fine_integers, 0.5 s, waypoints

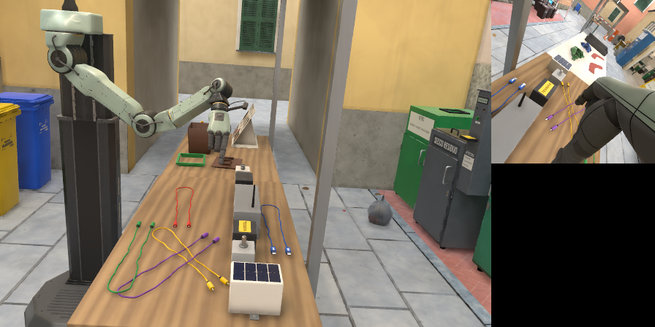R 309 645 289, 0 0 -100, 100 0 0, 81, tips 20 -13 147, 20 121 150, 8 53 90, -14 48 80. Base. Camera 1723 696 697, -96 3 -29, 1 100 7
30933,64507,28883,22216,22211,-8,8068,1953,-1302,14748,1973,12078,14972,775,5273,8984,-1351,4817,8033,0,0,0

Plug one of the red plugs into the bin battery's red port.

31045,63628,27862,21650,22610,-110,7674,1953,-902,14848,1973,11778,14972,745,5243,8998,-1382,4818,8046,-54,0,9
